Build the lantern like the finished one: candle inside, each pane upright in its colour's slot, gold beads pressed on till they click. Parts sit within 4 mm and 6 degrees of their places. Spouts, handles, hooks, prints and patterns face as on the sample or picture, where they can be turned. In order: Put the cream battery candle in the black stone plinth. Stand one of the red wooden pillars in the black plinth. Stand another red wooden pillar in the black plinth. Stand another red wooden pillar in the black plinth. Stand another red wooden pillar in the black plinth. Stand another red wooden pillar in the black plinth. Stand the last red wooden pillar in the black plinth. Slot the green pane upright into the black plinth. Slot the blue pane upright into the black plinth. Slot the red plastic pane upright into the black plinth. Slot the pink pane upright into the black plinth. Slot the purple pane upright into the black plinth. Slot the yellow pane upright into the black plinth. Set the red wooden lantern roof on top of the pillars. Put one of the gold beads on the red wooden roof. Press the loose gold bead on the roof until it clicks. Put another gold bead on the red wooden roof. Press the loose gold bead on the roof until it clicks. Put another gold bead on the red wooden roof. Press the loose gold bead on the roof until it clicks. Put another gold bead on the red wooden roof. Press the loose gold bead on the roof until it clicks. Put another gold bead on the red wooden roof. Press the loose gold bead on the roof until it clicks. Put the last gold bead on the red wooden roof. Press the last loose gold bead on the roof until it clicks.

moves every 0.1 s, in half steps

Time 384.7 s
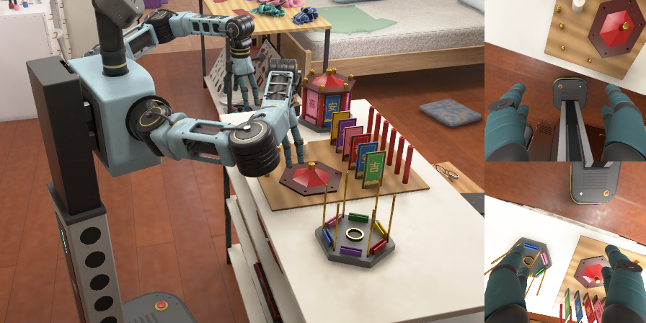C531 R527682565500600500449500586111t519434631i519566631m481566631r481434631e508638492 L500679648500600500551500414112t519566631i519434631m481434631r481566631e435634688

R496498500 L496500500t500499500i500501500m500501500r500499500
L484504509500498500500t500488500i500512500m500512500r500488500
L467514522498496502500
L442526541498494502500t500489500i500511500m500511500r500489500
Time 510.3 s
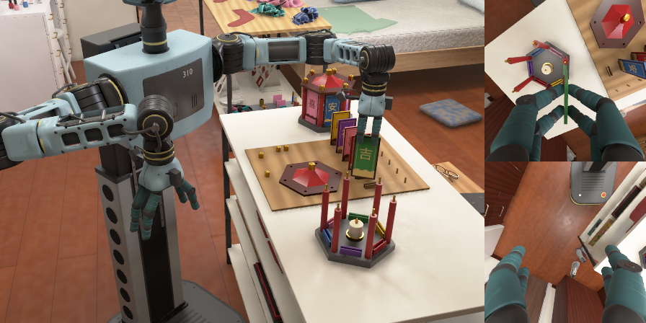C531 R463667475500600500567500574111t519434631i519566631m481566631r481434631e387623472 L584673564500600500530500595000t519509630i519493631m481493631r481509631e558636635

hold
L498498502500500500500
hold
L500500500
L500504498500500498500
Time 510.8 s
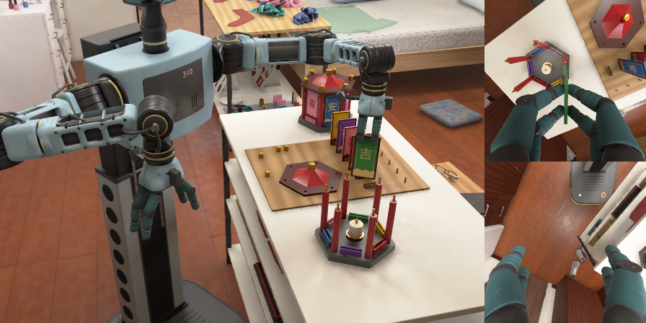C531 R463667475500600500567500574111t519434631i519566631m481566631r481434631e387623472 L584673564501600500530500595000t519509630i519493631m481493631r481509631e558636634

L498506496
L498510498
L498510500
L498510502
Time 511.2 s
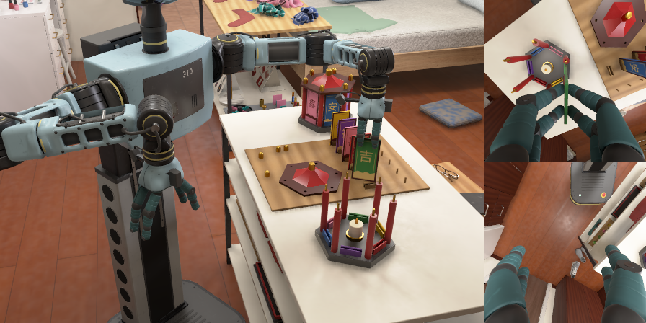C531 R463667475500600500567500574111t519434631i519566631m481566631r481434631e387623472 L584675563501600500530500595000t519509630i519493631m481493631r481509631e558636634

L498510502
L498510502
L498508502
hold
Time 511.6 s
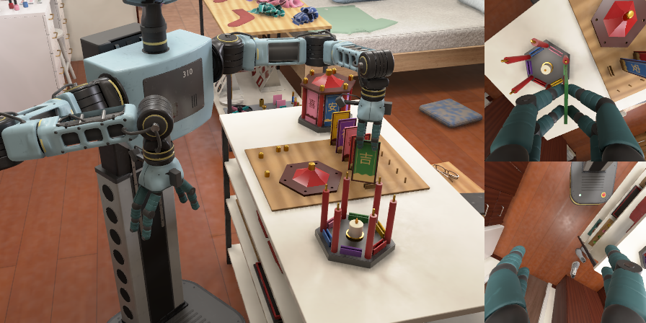C531 R463667475500600500567500574111t519434631i519566631m481566631r481434631e387623472 L584676564501600500530500595000t519509630i519493631m481493631r481509631e558637634

hold
hold
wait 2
L498520500
L498544500
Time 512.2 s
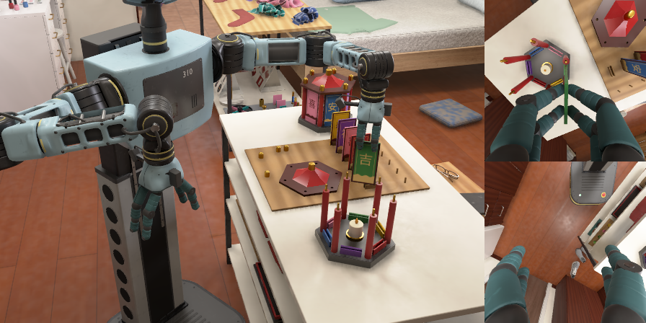C531 R463667475500600500567500574111t519434631i519566631m481566631r481434631e387623472 L584678563501600500530500595000t519509630i519493631m481493631r481509631e558637635

L498576502i500519489m500520489r500478488
L498596502
L498604504
L498598502
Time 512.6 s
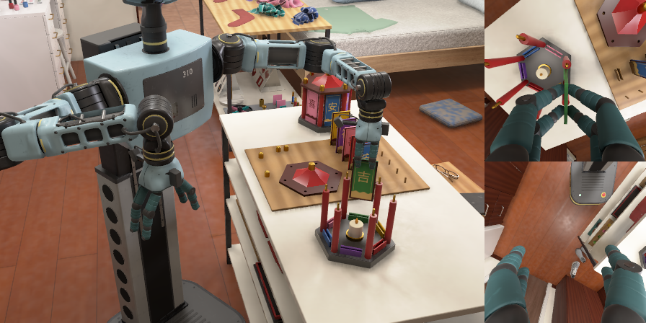C531 R463667475500600500567500574111t519434631i519566631m481566631r481434631e387623472 L584691563501600500530500595000t519509630i519493631m481493631r481508631e558641636

L498578502
L498558502
L498538502
L498524502
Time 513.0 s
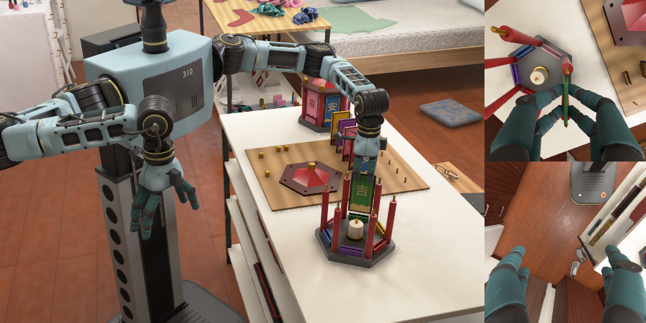C531 R463667475500600500567500574111t519434631i519566631m481566631r481434631e387623472 L584702563501600500530500595000t519509630i519493631m481493631r481508631e557645636

hold
hold
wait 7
L498500502
L498504502
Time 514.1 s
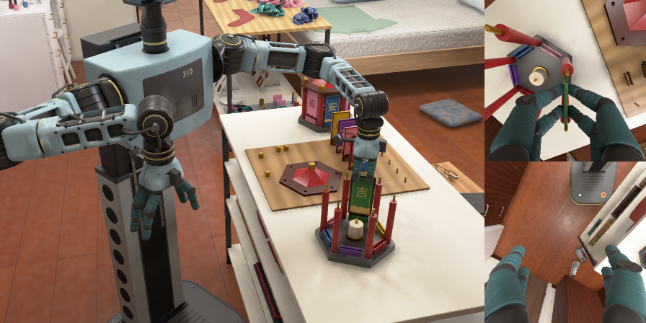C531 R463667475500600500567500574111t519434631i519566631m481566631r481434631e387623472 L584703563501600500530500595000t519509630i519493631m481493631r481508631e557645636

L498508502
L500512502
L500514502
L498514502
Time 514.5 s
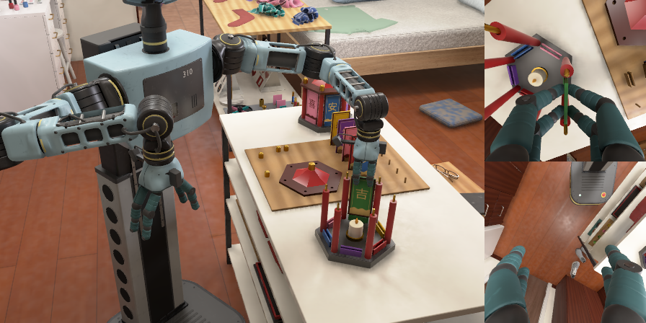C531 R463667475500600500567500574111t519434631i519566631m481566631r481434631e387623472 L584705564501600500530500595000t519509630i519493631m481493631r481508631e557646636

L498514502
L498514502
L498514502
L498514502
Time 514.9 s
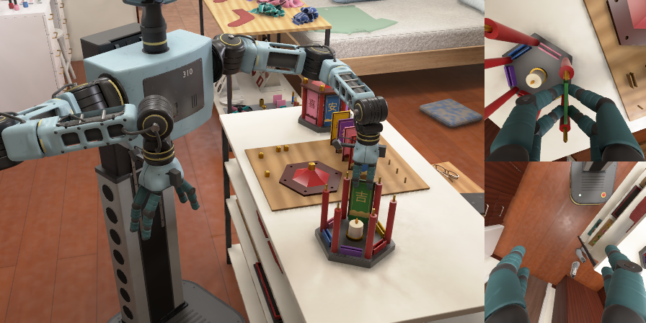C531 R463667475500600500567500574111t519434631i519566631m481566631r481434631e387623472 L584708564501600500530500595000t519509630i519493631m481493631r481508631e557647636

L498514502
hold
L498506500
L498498502
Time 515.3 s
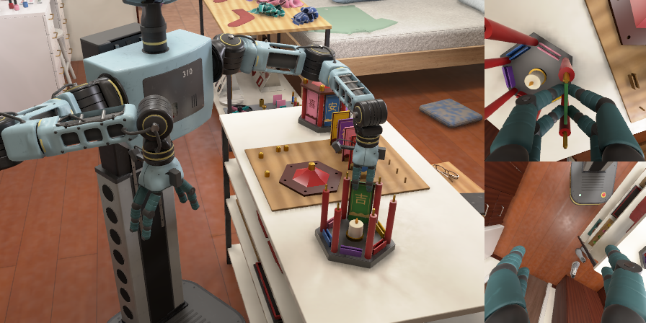C531 R463667475500600500567500574111t519434631i519566631m481566631r481434631e387623472 L584709564502600500530500595000t519509630i519493631m481493631r481508631e557647636

hold
hold
hold
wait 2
Lt500491496i500514493m500515493r500484492
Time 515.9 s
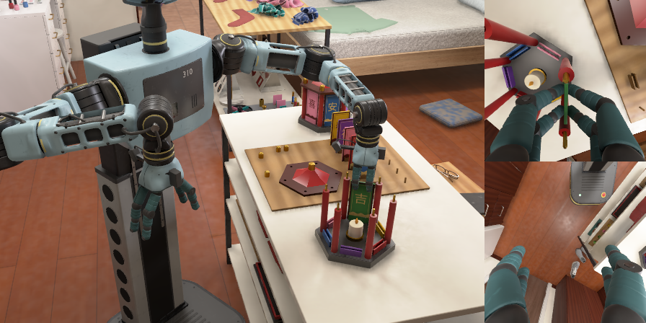C531 R463667475500600500567500574111t519434631i519566631m481566631r481434631e387623472 L584709564501600500530500595000t519509630i519492631m481493631r481509631e557647636

Lt500497499i500504498m500504498r500495498
L498498500t500501500i500499500m500499500r500501500
Lt500504500i500497500m500497500r500504500
Lt500504500i500496500m500496500r500504500
hold
Li500496500m500496500r500502500
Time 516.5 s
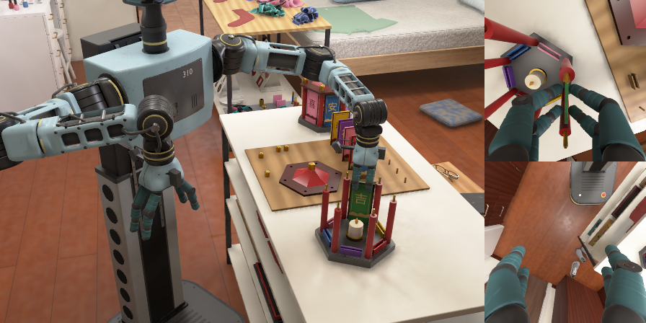C531 R463667475500600500567500574111t519434631i519566631m481566631r481434631e387623472 L584709564501600500530500595009t519513630i519488631m481488631r481513631e557647636

Lt500501500r500502500
hold
hold
L498494502t500501501i500499500m500499500
L498474502
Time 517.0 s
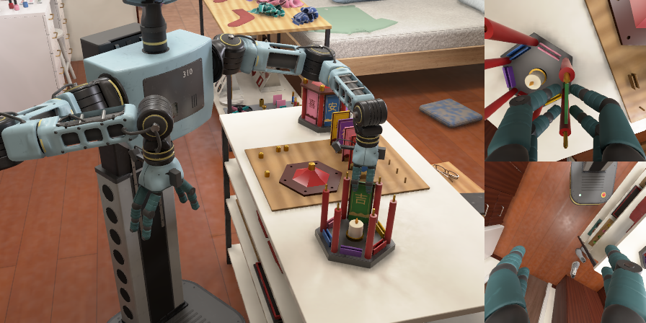C531 R463667475500600500567500574111t519434631i519566631m481566631r481434631e387623472 L584709564501600500530500595011t519514630i519486631m481486631r481514631e557647636

L500448504500498500500
L503422518500492500500
L508410538500484500500
L517424573500476500500
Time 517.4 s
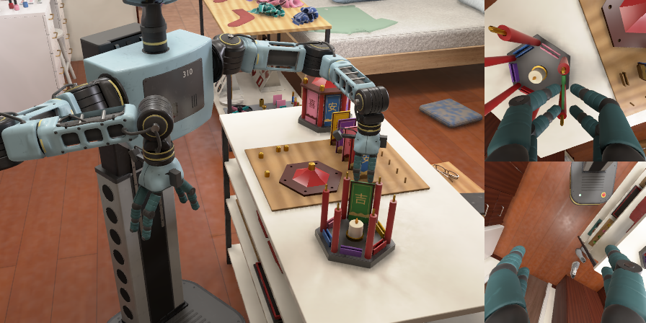C531 R463667475500600500567500574111t519434631i519566631m481566631r481434631e387623472 L585699566502600500527500596013t519514631i519486631m481486631r481514631e557644638

L525452603500472502500
L532482625500468502500
L534502635500468502500
L534512637500468502500
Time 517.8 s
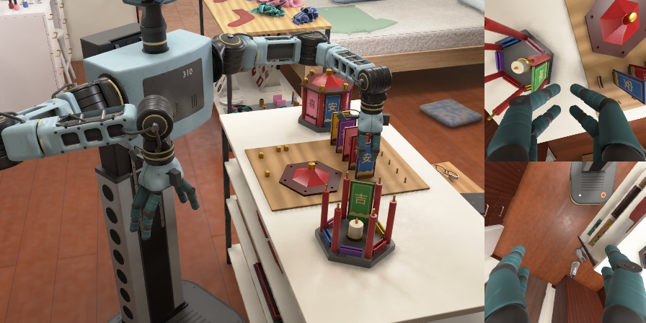C531 R463667475500600500567500574111t519434631i519566631m481566631r481434631e387623472 L589694583501600499511500599013t519514631i519486631m481486631r481514631e553640651

L535516639502468500500
L534518637502466500500
L532520637502466500500
L532522635500468502500
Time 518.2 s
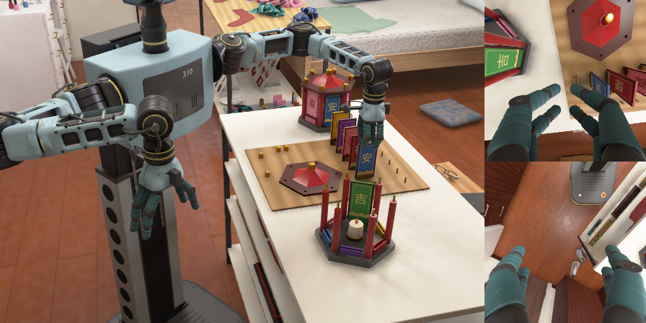C531 R463667475500600500567500574111t519434631i519566631m481566631r481434631e387623472 L595697605500600500493500600013t519514631i519486631m481486631r481514631e546637664

L532524627500470500500
L525528607500478500500
L520528583
L511526554
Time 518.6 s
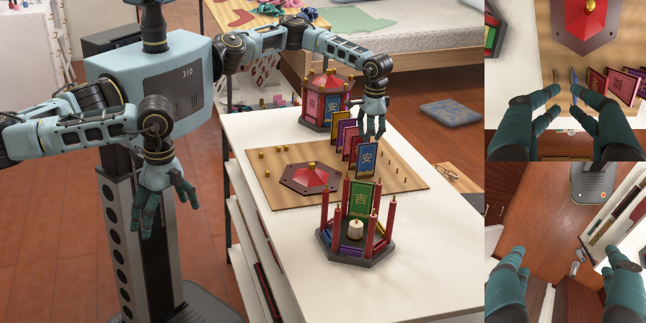C531 R463667475500600500567500574111t519434631i519566631m481566631r481434631e387623472 L600701623500600499479501598013t519514631i519486631m481486631r481514631e540635670

L505522528
L501516512
L500510504
L498506502
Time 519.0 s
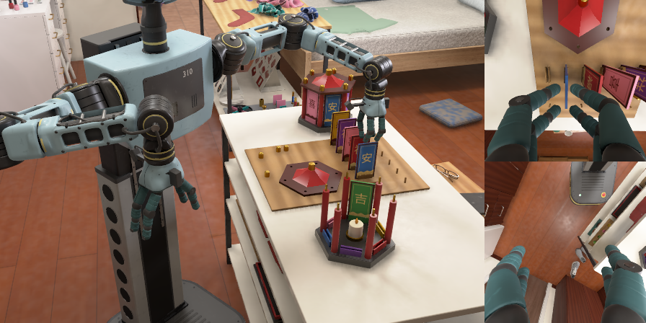C531 R463667475500600500567500574111t519434631i519566631m481566631r481434631e387623472 L601704626500600500479500598013t519514631i519486631m481486631r481514631e540635671

hold
hold
hold
L498516504
